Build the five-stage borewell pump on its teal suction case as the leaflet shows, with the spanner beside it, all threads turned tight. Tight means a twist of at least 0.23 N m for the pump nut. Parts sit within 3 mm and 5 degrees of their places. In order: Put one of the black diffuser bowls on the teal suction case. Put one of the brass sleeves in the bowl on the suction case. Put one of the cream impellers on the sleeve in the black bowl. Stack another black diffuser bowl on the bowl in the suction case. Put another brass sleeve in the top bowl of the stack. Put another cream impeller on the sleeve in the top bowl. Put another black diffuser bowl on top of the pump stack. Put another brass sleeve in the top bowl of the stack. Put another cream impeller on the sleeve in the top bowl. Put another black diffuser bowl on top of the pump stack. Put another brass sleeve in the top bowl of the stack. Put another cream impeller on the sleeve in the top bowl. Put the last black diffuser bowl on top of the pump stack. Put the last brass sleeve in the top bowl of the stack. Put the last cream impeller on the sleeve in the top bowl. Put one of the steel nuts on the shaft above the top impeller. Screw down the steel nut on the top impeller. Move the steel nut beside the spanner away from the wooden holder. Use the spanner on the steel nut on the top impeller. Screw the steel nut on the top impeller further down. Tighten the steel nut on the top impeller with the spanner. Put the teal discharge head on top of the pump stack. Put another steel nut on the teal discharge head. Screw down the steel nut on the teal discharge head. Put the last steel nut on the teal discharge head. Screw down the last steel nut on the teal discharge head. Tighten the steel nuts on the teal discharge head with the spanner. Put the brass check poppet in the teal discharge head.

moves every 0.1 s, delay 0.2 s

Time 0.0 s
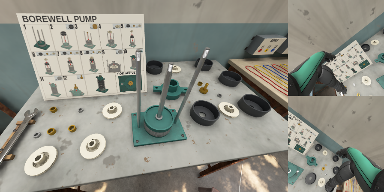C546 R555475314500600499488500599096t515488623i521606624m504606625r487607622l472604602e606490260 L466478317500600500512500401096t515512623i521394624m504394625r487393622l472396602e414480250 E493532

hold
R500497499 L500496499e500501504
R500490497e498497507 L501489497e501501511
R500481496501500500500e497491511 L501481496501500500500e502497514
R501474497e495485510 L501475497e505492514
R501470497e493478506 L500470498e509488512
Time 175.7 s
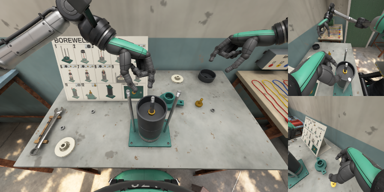C551 R569561335451584475456500590032t515515625i515581626m506544574r490541566l478539559e625548249 L498555305522582448408500461016t515475624i515430626m506457573r490460566l479461559e399546281 E500545

R488543537501508500500t502524494i503474493m500500498r500500498l501500498 L447487516497489499500
R489543537501508500500t500501500i500498500m501500500r500499500l501500500 L447482510499488501500e473485467
R489543536501507499500t501512497i501488497m500500499r500500499l501500500 L447480506501486502500
R489543536501508499500t499490502i498511502m500500501r500500501l500500501 L447478503503486502500
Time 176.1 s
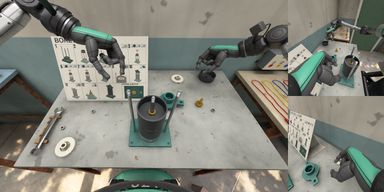C551 R564578350449584481465500593005t516532622i517560623m506544573r490541565l479539559e619558257 L477550313532579448415500447016t515475624i515430626m506457573r490460566l479461559e389545271 E500545

R488543535500509500500i499508502 L447479502503486502500
R489541534500510500500 L446482502502486503500
R491537531501509500500 L445486504502486503500
R494527524501506499500 L447492505501488502500
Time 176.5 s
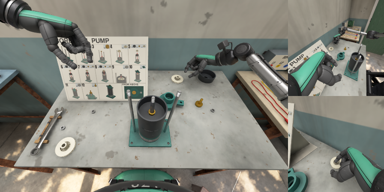C551 R559596365447584486474501597017t515524624i515570625m506544574r490540566l479539559e610566266 L456542315540582459427500431016t515475624i515430626m506457573r490460566l479461559e379538256 E500545

R496518515501504499500 L451498506501489501500
R498509509 L461502506501492501500
R499505505500502500500 L473503505501495501500
R500502503 L487502503500498501500
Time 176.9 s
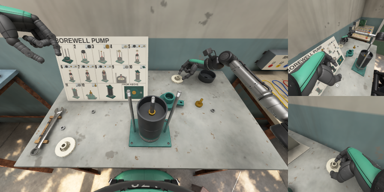C551 R557607374447584490482500598020t515522624i515571626m506544574r490540566l479539559e602570272 L435540317544583467440500420016t515475624i515430626m506457573r490460566l479461559e375533242 E500545

hold
R500501500
hold
hold
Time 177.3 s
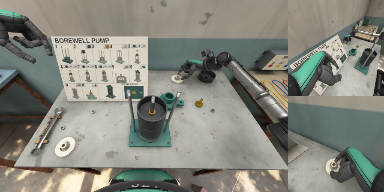C551 R557608375447584491483500599020t515522624i515571626m506544574r490540566l479539559e601570273 L430540319545584469443500418016t515475624i515430626m506457573r490460566l479461559e374532239 E500545

hold
R500500501500499500500
R499502502500497500500 L500500500
R498503504500495500500
R497504504500494501500
R498503503500494501500
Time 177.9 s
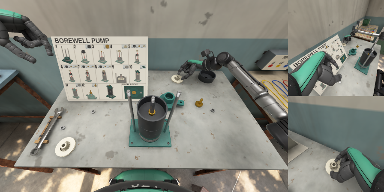C551 R556608376447584489480500598020t515522624i515571626m506544574r490540566l479539559e599570275 L430540319544584469443500418016t515475624i515430626m506457573r490460566l479461559e374532240 E500545

R498503502501495500500
R498504502
R498504502500499500500
R499505503
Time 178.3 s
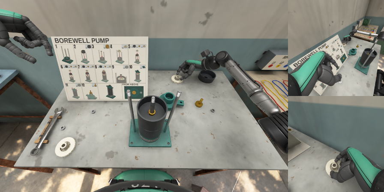C551 R556610377447584486474500596020t515522624i515571626m506544574r490540566l479539559e597570277 L430541319544584469443500418016t515475624i515430626m506457573r490460566l479461559e374532240 E500545

R499504503
R499505502
R499504501
R499505501
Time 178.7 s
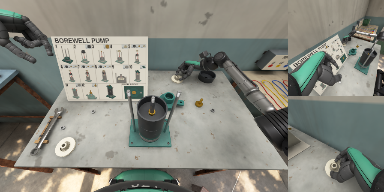C551 R555612378447584485473500596020t515522624i515571626m506544574r490540566l479539559e595570279 L430540319544584469443500418016t515475624i515430626m506457573r490460566l479461559e374532240 E500545

R499505502
R499505502
R500499499
hold
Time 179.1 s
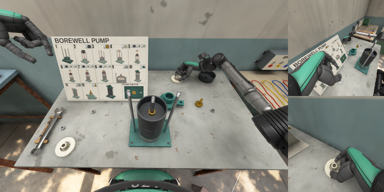C551 R555613379447584485473500596020t516522624i515571626m506544574r490540566l479539559e593570279 L430540319544584469443500418016t515475624i515430626m506457573r490460566l479461559e374532240 E500545

hold
hold
hold
hold
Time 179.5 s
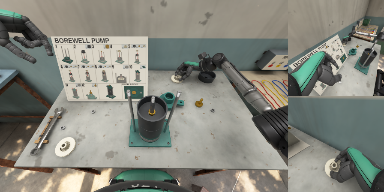C551 R555613378447584485473500596020t515522624i515571626m506544574r490540566l479539559e593570279 L430540319544584469443500418016t515475624i515430626m506457573r490460566l479461559e374532240 E500545

Rt500504500i500494499
hold
Rt500504500i500495500
Rt500503500i500496500
Rt500503500i500496500
Rt500503500i500495500
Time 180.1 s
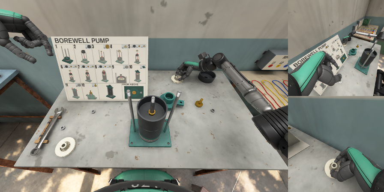C551 R555613378447584485473500596013t515526624i515565625m506544574r490540566l479539559e593570279 L430540319544584469443500418016t515475624i515430626m506457573r490460566l479461559e374532240 E500545

Rt500504500i500496500
Rt500502499i500498499
R500500500t500510497i501490496m500500498r500500498l500500499
Rt501518494i503483493m500500497r500500497l500500497
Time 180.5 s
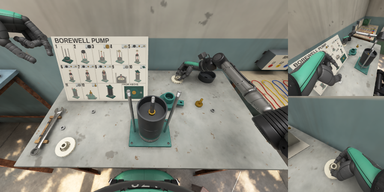C551 R555613378447584485473500596010t515528624i515562626m506544574r490540566l479539559e594570279 L430540319544584469443500418016t515475624i515430626m506457573r490460566l479461559e374532240 E500545

Rt501520494i503481493m500500497r500500497l501500497
Rm500500497r500500497
Rm500500497r500500497l501501498
Rm500500497r500500497l501500498
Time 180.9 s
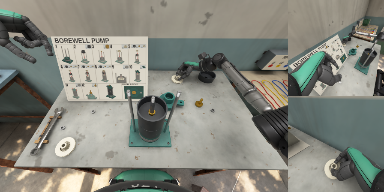C551 R555613378447584485473500596007t515530624i516560624m506544571r490540563l479539557e593570279 L430540319544584469443500418016t515475624i515430626m506457573r490460566l479461559e374532240 E500545

Rm500500497r500500497l500500498
R499496499
R498488497t501520493m500500497r500501497l500500498
R493480493500498500500
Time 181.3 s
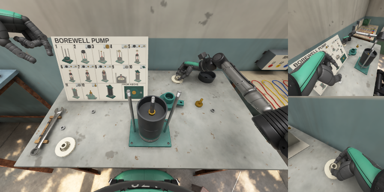C551 R554613378447584485473500596007t515530624i516560625m506544567r490540560l479540554e594570279 L430540319544584469443500418016t515475624i515430626m506457573r490460566l479461559e374532240 E500545

R484473486500495501500m500500497l500501498
R475468479499493502500
R470465473499492502500t502519494m500501498r499501499
R468463471499491502500
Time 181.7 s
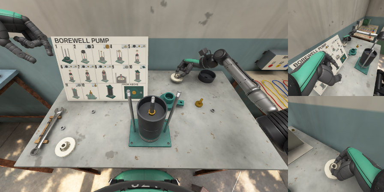C551 R550605374448583483469499595007t515531624i516560625m507544564r490541557l479540552e597569277 L430540319544584469443500418016t515475624i515430626m506457573r490460566l479461559e374532240 E500545

R468463470499491502500
R469462469499490502500r500502499l500501499
R472461467499490502500
R476460465499489502500e507491500
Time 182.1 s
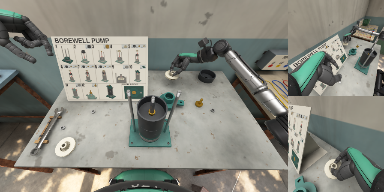C551 R537590362448582476458500591007t516530624i516560625m507545563r490542556l478541551e601568275 L430540319544584469443500418016t515475624i515430626m506457573r490460566l479461559e374532240 E500545

R480460463500486501500
R483460462501483499500
R487460460501481499500
R491460460501481499500
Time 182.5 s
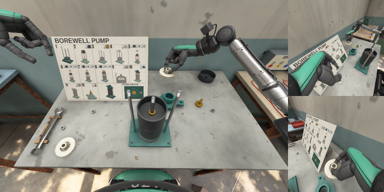C551 R529576349451581469445499584007t516530624i516560625m507545563r490543556l478542551e603566274 L430541319544584469443500418016t515475624i515430626m506457573r490460566l479461559e374532240 E500545

R492462459501481499500
R491465458501480498500
R489469458501480499500
R484474458501481499500
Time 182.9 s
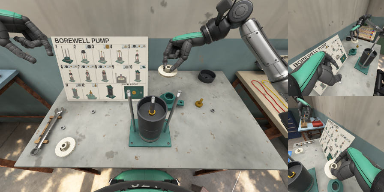C551 R524561333462583459426499567007t516530624i516560625m507545563r490543556l478542551e603562276 L430541319544584469443500418016t515475624i515430626m506457573r490460566l479461559e374532240 E500545

R477480456500481500500
R472487455499481500500
R471493458499482500500
R475497465500485500500
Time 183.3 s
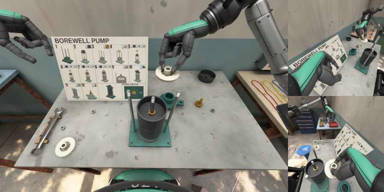C551 R519550315475584452411500545007t516530624i516560625m507545563r490543556l478542551e600559280 L430541319544584469443500418016t515475624i515430626m506457573r490460566l479461559e374532240 E500545

R483500474500490500500
R491502483
R497502490499499501500
R500502494
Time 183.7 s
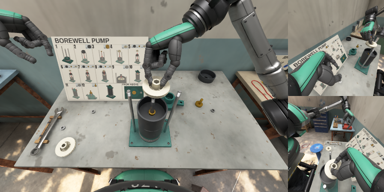C551 R509549300486584448403500526007t516530624i516560625m507545563r490543556l478542551e595560284 L430541319544584469443500418016t515475624i515430626m506457573r490460566l479461559e375532240 E500545

hold
R500501499
hold
hold
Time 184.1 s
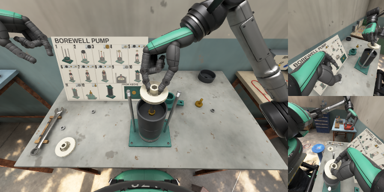C551 R508550297486584447403500525007t516530624i516560625m507545563r490543556l478542551e595562283 L430541319544584469443500418016t515475624i515430626m506457573r490460566l479461559e374532240 E500545

hold
R500500499
R499501497500499500500
R499502496500498500500
R499502496500498500500
R500503496500498500500
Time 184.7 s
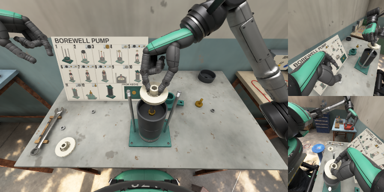C551 R508550296487584447403500524007t516530624i516560625m507545563r490543556l478542551e595562283 L430541319544584469443500418016t515475624i515430626m506457573r490460566l479461559e374532240 E500545

R500504497e503499499
R500505499
R500505500
R500505500
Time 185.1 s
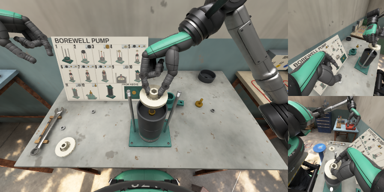C551 R508551295488584447402500522007t516530624i516560625m507545563r490543556l478542551e595562283 L430541319544584469443500418016t515475624i515430626m506457573r490460566l479461559e374532240 E500545

R500505500
R500505500
R501505500
R501505500
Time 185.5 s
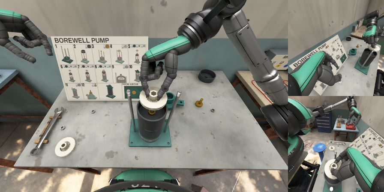C551 R508553295488584447402500522007t516530624i516560625m507545563r490543556l478542551e596563282 L430540318544584469443500418016t515475624i515430626m506457573r490460566l479461559e374532240 E500545

R500505500
R500504499t500519493
R500502499
hold
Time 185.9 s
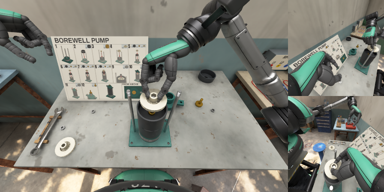C551 R508555295488584447402499522007t516530624i516560625m507545563r490543556l478542551e596564281 L430540318544584469443500418016t515475624i515430626m506457573r490460566l479461559e374532240 E500545

hold
R500506500
R500513500
R500520500
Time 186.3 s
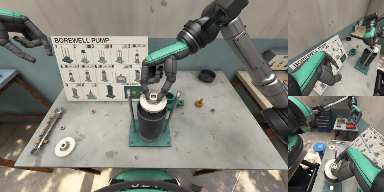C551 R508556295488584447402499522007t515531624i516560625m507545563r490543556l478542551e597564280 L430540318544584469443500418016t515475624i515430626m506457573r490460566l479461559e374532240 E500545

R500523500
R500522500
R500516500
R500508500
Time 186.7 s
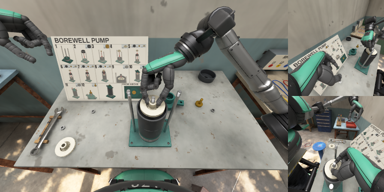C551 R508565295488584447402500522007t515531624i516560625m507545563r490543556l478542551e598568277 L430540318544584469443500418016t515475624i515430626m506457573r490460566l479461559e374532240 E500545

R500503500
hold
hold
Rt501514496i502486495
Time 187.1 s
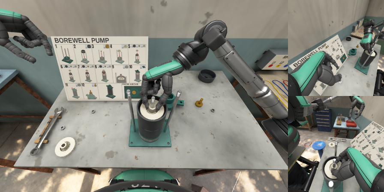C551 R508568295488584447402500522007t515531624i516560625m507545563r490543556l478542551e598569276 L430540318544584469443500418016t515475624i515430626m506457573r490460566l479461559e374532240 E500545

Rt501505499i501495499
Rt500499500i500501500
Rt500499500i500501500
Rt500499500i500501500
Rt500498500i500502500
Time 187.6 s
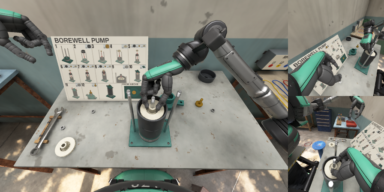C551 R508568295488584447402500522010t515529624i516562625m507545563r490543556l478542551e598569276 L430540318544584469443500418016t515475624i515430626m506457573r490460566l479461559e374532240 E500545

Rt500497500i500504500
Ri500504500m500500501r500499501l500500501
Ri500504500m500498504r500498504l500498504
Rm500499506r500499503l501497504
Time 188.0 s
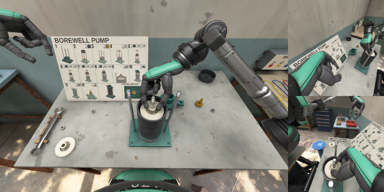C551 R508568295488584447402500522013t515527624i516564625m507545563r490543556l478542551e598569276 L430540318544584469443500418016t515475624i515430626m506457573r490460566l479461559e374532240 E500545

Rm500500506r500498506l501499504
Rm500500506r500500504l501500502
Rm500500505r500500504l500500502
Rm500499503r500500502l500500502
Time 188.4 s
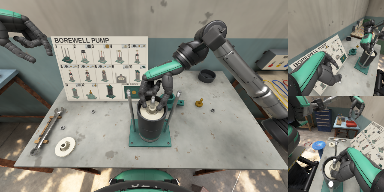C551 R508568295488584447402500522016t515525624i516568625m507544568r490541560l478539555e598569276 L430540318544584469443500418016t515475624i515430626m506457573r490460566l479461559e374532240 E500545

Ri499500500m500500502r500500502
R500499500r500500502l500500502
R500493500
R500485501r500499501l501500501
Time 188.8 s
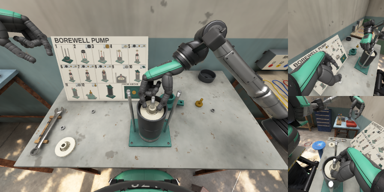C551 R508568295488584447402500522016t515525624i515568625m507543574r490541565l478540558e598569276 L430540318544584469443500418016t515475624i515430626m506457573r490460566l479461559e374532240 E500545

R502479507l501500501
R503476513
R504473517
R503473518
